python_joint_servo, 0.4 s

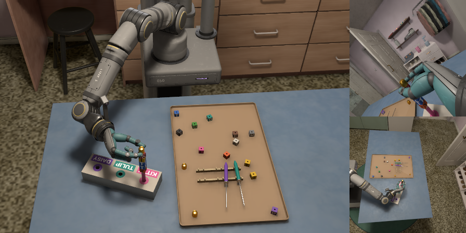R joints 28 58 -6 65 -77 -74 145, 652 -122 1012, 26 96 -5, 96 -26 -1, 8, tips 12 25 104, 13 54 105, 5 37 62. Torso joints 516. Base. Camera 1356 -87 1852, -70 6 -71, 8 100 0
arm.servo_j([0.496, 1.019, -0.109, 1.130, -1.336, -1.292, 2.533])
arm.gripper.move(0.008)
arm.move_thumb(0.012, 0.025, 0.104)
arm.move_index(0.013, 0.054, 0.105)
arm.move_middle(0.005, 0.037, 0.062)
torso.move(0.516)
base.move(0.000, 0.000, 0.000)

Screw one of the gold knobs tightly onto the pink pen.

arm.servo_j([0.434, 0.727, -0.039, 1.666, -0.854, -1.002, 2.096])
arm.gripper.move(0.000)
arm.move_thumb(0.014, 0.033, 0.102)
arm.move_index(0.015, 0.045, 0.103)
arm.move_middle(0.005, 0.037, 0.059)
